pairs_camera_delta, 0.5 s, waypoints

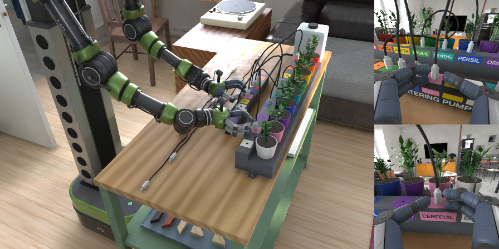R 224 -1 1189, 92 21 -32, -39 54 -75, 22, tips 0 -19 129, 12 19 131, -12 21 130. L 237 -131 1414, 97 14 -18, -23 64 -73, 22, tips 0 19 129, 12 -19 131, -12 -20 130. Base. Camera 1627, -6 -79 -61

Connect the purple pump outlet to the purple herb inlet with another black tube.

R: position x=-90 y=-42 z=+17 rotation rx=+1.2 ry=-2.6 rz=+2.6 grip=+6 thumb thumb_x=+0 thumb_y=-4 thumb_z=+1 index index_x=+0 index_y=+3 index_z=+0 middle middle_x=+0 middle_y=+1 middle_z=+0 | L: position x=-56 y=-42 z=-26 rotation rx=+3.1 ry=-4.0 rz=+8.6 grip=+5 thumb thumb_x=+0 thumb_y=+3 thumb_z=+1 index index_x=+0 index_y=-3 index_z=+0 middle middle_x=+0 middle_y=-2 middle_z=+0 | base forward=+0 left=+0 turn_left=+0.0
